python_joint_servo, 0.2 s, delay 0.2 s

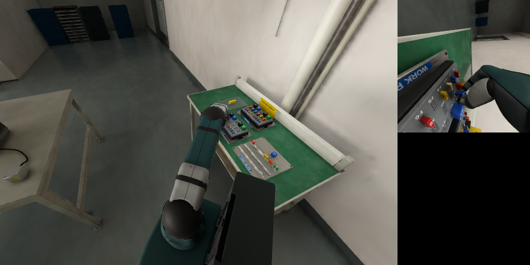R joints 86 68 64 -9 -56, 95 -794 878, -47 -52 -72, 71 -70 4, 0, tips 15 37 124, 16 55 125, 6 45 63. Torso joints 666. Base. Head -68 46. Camera -30 98 1618, 26 -64 -72, -93 -38 0
arm.servo_j([1.503, 1.181, 1.123, -0.154, -0.978])
arm.gripper.move(0.000)
arm.move_thumb(0.015, 0.037, 0.124)
arm.move_index(0.016, 0.055, 0.125)
arm.move_middle(0.006, 0.045, 0.063)
torso.move(0.666)
base.move(0.000, 0.000, 0.000)
head.move(-1.184, 0.804)

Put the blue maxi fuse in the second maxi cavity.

arm.servo_j([1.505, 1.189, 1.118, -0.154, -0.968])
arm.move_thumb(0.018, 0.055, 0.118)
arm.move_index(0.020, 0.037, 0.118)
head.move(-1.182, 0.804)
